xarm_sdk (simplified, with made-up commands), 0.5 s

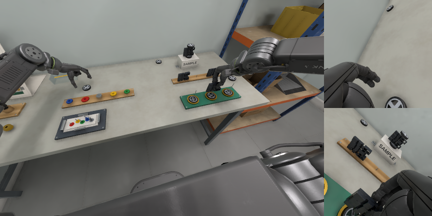R 441 -363 890, -2 -4 -100, 100 -7 -2, 7, tips 14 27 105, 21 46 106, 5 48 105, -9 36 47, -18 35 43. L 678 276 851, 0 0 -100, -75 66 0, 74, tips 13 4 104, 20 -82 105, 5 -83 105, -8 -34 55, -18 -33 50. Base. Camera 125 -19 1222, 59 -15 -80, -25 -97 0
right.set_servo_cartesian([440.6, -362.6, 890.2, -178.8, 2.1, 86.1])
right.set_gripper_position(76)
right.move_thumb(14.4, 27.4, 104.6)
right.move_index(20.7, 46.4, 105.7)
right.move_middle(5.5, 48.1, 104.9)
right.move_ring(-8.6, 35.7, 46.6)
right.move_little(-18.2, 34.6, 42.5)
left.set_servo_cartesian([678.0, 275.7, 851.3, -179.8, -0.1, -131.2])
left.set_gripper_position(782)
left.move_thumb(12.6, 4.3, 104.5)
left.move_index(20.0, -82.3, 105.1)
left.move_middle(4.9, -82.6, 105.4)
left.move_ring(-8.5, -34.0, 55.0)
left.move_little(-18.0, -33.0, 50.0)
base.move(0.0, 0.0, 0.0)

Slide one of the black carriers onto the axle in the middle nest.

right.set_servo_cartesian([440.8, -362.5, 859.5, -178.9, 2.1, 86.1])
right.set_gripper_position(0)
right.move_thumb(15.5, 45.4, 97.6)
right.move_index(18.1, 36.9, 101.8)
right.move_middle(5.0, 40.8, 101.2)
right.move_ring(-8.7, 35.9, 46.3)
right.move_little(-17.9, 34.6, 42.5)
left.set_servo_cartesian([678.0, 275.6, 851.3, -179.8, -0.1, -131.2])
left.set_gripper_position(788)
left.move_index(20.0, -82.3, 105.9)
left.move_middle(4.9, -82.8, 105.4)
left.move_ring(-8.4, -34.0, 54.4)
left.move_little(-17.5, -33.2, 49.4)
base.move(0.2, -0.2, 0.0)
